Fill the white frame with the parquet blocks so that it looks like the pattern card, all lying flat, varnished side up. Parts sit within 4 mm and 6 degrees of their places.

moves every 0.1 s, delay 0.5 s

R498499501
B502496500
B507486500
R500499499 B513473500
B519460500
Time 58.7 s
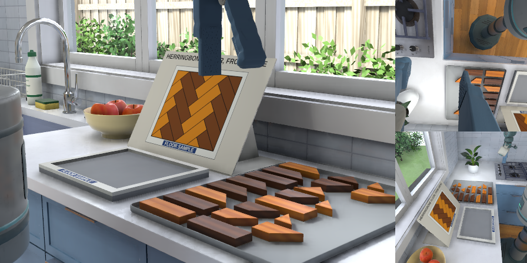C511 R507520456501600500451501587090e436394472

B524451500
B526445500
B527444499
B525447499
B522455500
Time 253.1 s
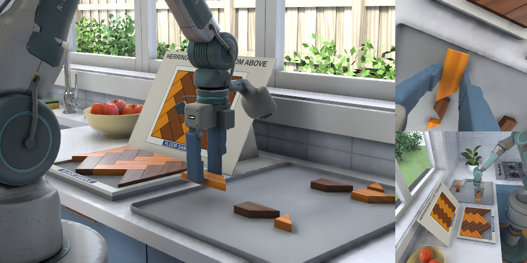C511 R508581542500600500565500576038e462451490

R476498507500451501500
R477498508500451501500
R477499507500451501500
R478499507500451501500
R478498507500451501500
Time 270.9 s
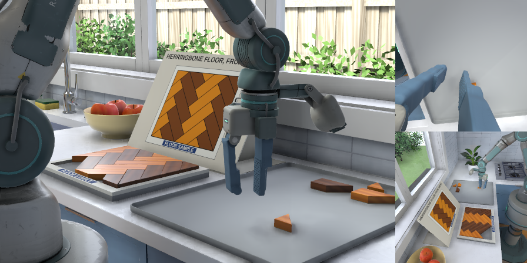C511 R530579506499600501598501521031e470449474

hold
hold
hold
hold
hold
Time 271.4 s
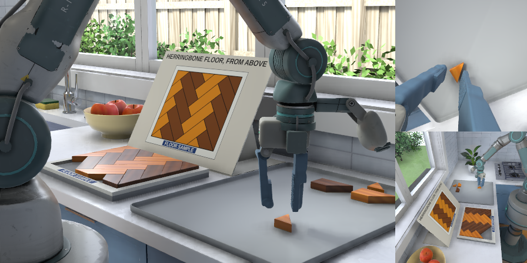C511 R542583498499600501600501495031e479453473

R498499501
hold
hold
hold
hold
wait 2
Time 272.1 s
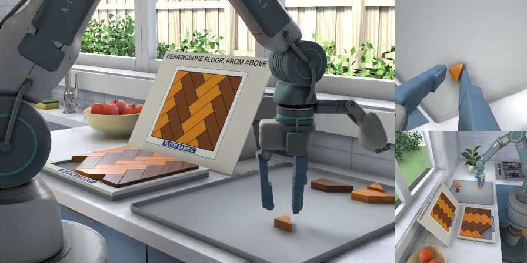C511 R542584498500600500600500496031e479453473

R499504499500501500500
R499509498499501499500
R499513498
R499512499
R498510499
R499507499
R499503500
hold
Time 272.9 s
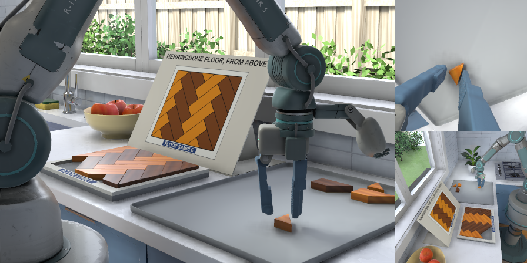C511 R542586498500600500600500495031e480454474

R499499500
hold
hold
hold
hold
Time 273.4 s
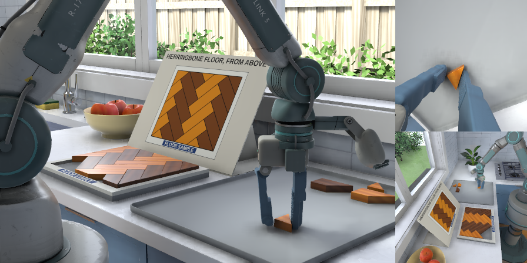C511 R542591497500600500600500495031e483456475

R499499500500500500491
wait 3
R499493499
R499484499
R496476502500499500500
R491474505500496500500
R480477512500487500500
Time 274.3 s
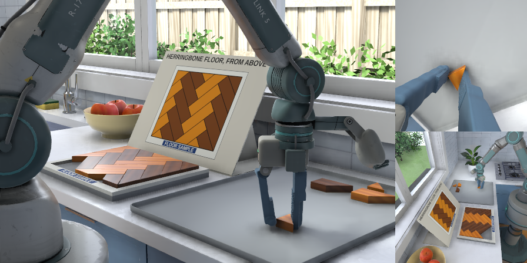C511 R542591497500600500600500495026e483456475

R466484520500474501500
R457490527500463501500
R454496529501456501500
R455498529501452501500
R456499527501449501500
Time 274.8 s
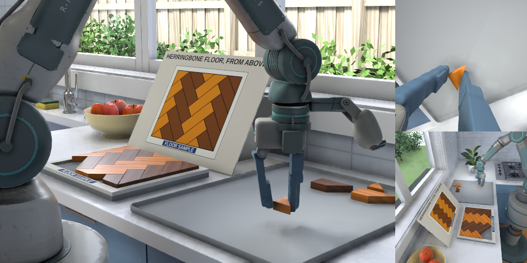C511 R540582499501600500600499499026e477452473

R458499526501448501500
R459499524501448501500
R460499524501448502500
R461499524501447502500
R462499524501446502500
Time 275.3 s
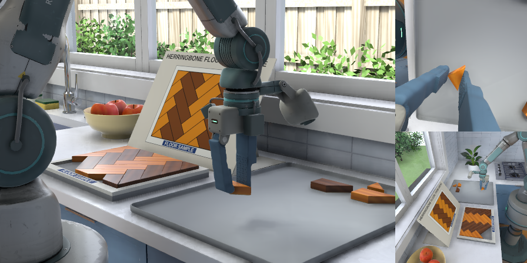C511 R517579514501600499569500572026e462446476

R462500523501446501500
R462499523501446501500
R462499523500446501500
R461499524500446502500
R460499524500446502500
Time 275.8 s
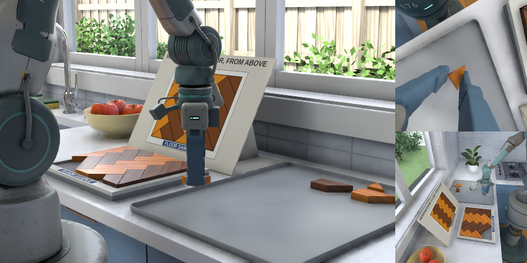C511 R496579527501600499482501598026e453445479

R459499525501446502500
R458499526501446501500
R457499528501448501500
R455499529500449501500
R455501527500454502500
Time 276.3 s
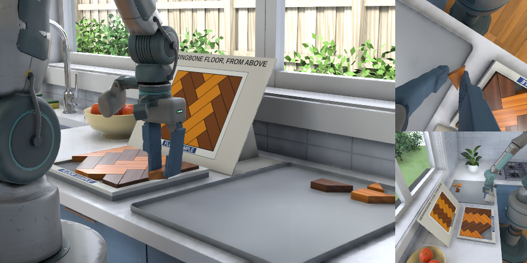C511 R479579538501600499413501550026e448444482

R460502525500463502500
R469504519500475501500
R479505513501487501500
R488506506501495501500
R495504502
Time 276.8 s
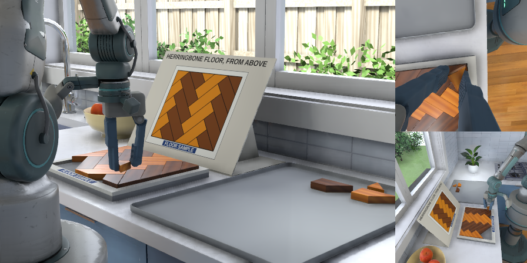C511 R457579552501600500408501460026e441445488

R498502500
hold
hold
hold
hold
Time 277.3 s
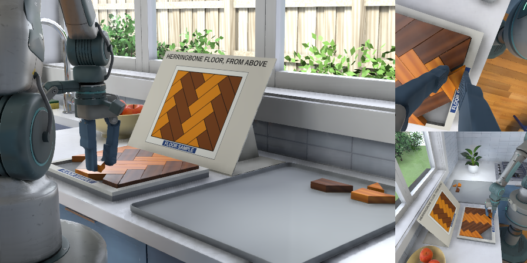C511 R445582560500600500425500433026e437448496

R500499499500499500500
R500499498
hold
R500498498
hold
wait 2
